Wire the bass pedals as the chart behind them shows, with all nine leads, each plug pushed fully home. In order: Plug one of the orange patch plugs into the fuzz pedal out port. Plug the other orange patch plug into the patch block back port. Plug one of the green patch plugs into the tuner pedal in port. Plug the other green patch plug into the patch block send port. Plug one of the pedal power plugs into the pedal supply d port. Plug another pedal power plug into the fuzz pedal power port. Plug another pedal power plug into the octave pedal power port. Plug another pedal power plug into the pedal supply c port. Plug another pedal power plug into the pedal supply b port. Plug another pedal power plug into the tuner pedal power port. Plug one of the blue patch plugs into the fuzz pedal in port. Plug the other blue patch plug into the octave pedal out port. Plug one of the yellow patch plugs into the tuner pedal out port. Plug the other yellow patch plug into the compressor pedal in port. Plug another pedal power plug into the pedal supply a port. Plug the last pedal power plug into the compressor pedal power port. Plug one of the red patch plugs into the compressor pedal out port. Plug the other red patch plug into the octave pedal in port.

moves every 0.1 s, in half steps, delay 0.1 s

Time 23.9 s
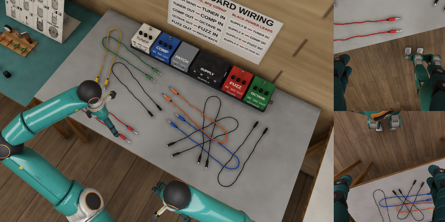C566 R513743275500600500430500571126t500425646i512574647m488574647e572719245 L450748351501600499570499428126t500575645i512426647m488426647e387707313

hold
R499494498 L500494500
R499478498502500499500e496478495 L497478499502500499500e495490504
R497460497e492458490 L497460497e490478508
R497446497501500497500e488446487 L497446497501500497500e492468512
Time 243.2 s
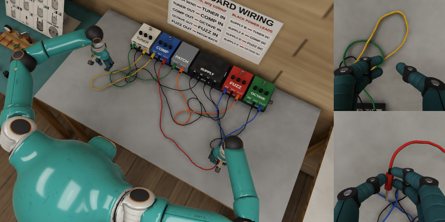C566 R568794324500600500410500543006t500487645i512511646m488511646e564716252 L435792441500600501414500551022t500520646i512481647m488481646e368737408

hold
hold
B504500500
B515500500
B531500500
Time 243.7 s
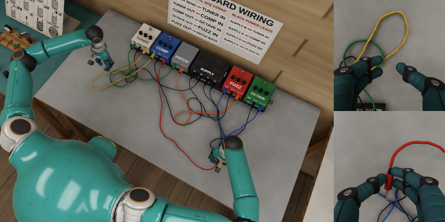C566 R568794324500600500410500543007t500487645i512511646m488511647e565716252 L435792441500600501414500551022t500520646i512481647m488481646e368737409

B545500501
R505504509 B554500501
B556500500
B551500500
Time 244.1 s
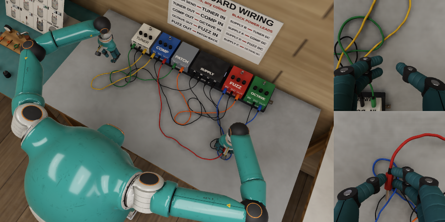C566 R576794340500600500410500543007t500487645i512511646m488511647e573716267 L444792457500600501414500551022t500520646i512481647m488481646e376737423

B541500500
B527500501
B511500500
hold
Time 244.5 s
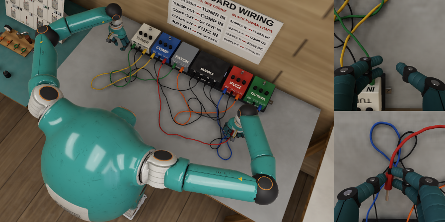C566 R586794356500600499410500543007t500487645i512511646m488511647e582716283 L453792473500600500414500551022t500520646i512481647m488481646e385737439

hold
hold
hold
hold
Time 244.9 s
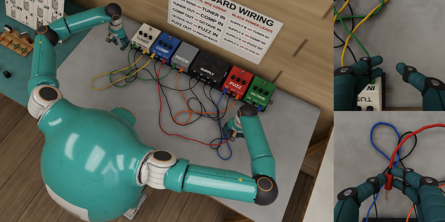C566 R585794355500600500410500543007t500487645i512511646m488511647e582716283 L452792472500600501414500551022t500520646i512481647m488481646e385737439

hold
hold
hold
hold
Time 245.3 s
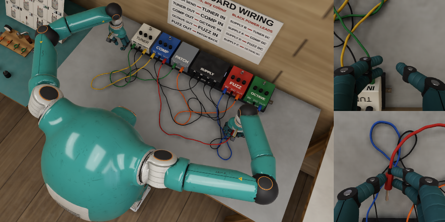C566 R585794356500600500410500543007t500487645i512511646m488511647e582716283 L453792473500600501414500551022t500520646i512481647m488481646e385737440

R509500516
R519500535
R531500556
R541500573
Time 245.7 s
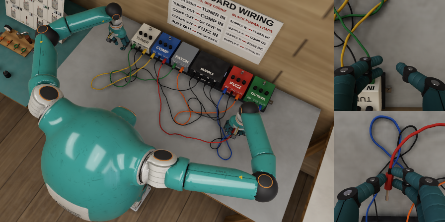C566 R587794359500600500410500543007t500487645i512511646m488511647e583719286 L453792473500600501414500551022t500520646i512481647m488481646e385737440

R546500582
R548502586t500514494i500489496m500488495
R545512580t500516493i500488495m500487494
R540524572t500518491i500486494m500485493
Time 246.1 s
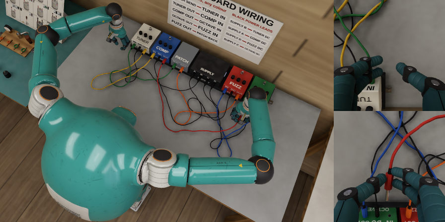C566 R597794376499600500410500543007t500487645i512511646m488511647e585727302 L453792473500600501414499551022t500520646i512481647m488481646e385737440

R529530552t500519491i500485494m500484493
R518526533
R511516515t500516492i500487494m500486494
Rt500513495i500490496m500489496
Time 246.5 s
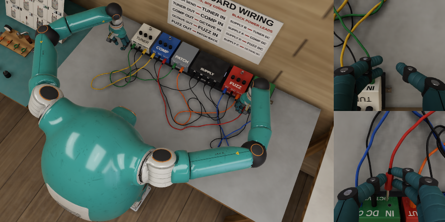C566 R603799388500600499410500543006t500487645i512511646m488511646e584734316 L453792473500600501414499551022t500520646i512481647m488481646e385737440

hold
hold
R505506513500490500500t500514494m500488495
R509512525500480500500
